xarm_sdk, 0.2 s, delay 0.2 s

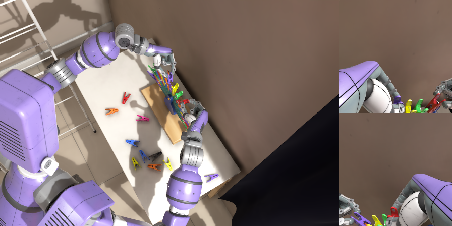R 603 -142 300, 27 92 -30, 96 -28 0, 8, tips 16 30 124, 16 61 125, 6 45 63, -10 43 55. L 642 -15 326, -19 -63 -75, -96 28 0, 5, tips 16 -31 123, 16 -57 125, 7 -45 62, -10 -43 55. Base. Camera 163 -423 1462, 29 24 -93, 68 -73 3
right.set_servo_cartesian([603.4, -142.2, 299.9, -179.5, -72.4, 73.3])
right.set_gripper_position(68)
right.move_thumb(16.5, 30.2, 124.3)
right.move_index(15.7, 60.9, 125.2)
right.move_middle(6.5, 44.9, 62.5)
right.move_ring(-10.0, 43.3, 55.0)
left.set_servo_cartesian([641.6, -14.6, 326.2, 179.8, -41.4, -106.1])
left.set_gripper_position(43)
left.move_thumb(16.3, -31.4, 123.4)
left.move_index(15.9, -57.3, 125.0)
left.move_middle(6.5, -45.1, 62.1)
left.move_ring(-9.9, -43.3, 55.2)
base.move(0.0, 0.0, 0.0)

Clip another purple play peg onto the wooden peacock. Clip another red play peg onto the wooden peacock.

right.set_servo_cartesian([607.9, -137.4, 287.2, -180.1, -71.6, 73.6])
right.set_gripper_position(0)
right.move_thumb(17.5, 46.3, 119.3)
right.move_index(18.0, 47.1, 120.4)
right.move_middle(6.5, 45.0, 62.8)
right.move_ring(-10.0, 43.3, 56.0)
left.set_servo_cartesian([642.2, -16.9, 314.0, 180.0, -39.3, -106.8])
left.set_gripper_position(0)
left.move_thumb(17.1, -43.7, 119.7)
left.move_index(18.3, -44.1, 120.4)
left.move_middle(6.5, -45.1, 62.0)
base.move(0.0, -0.2, 0.0)
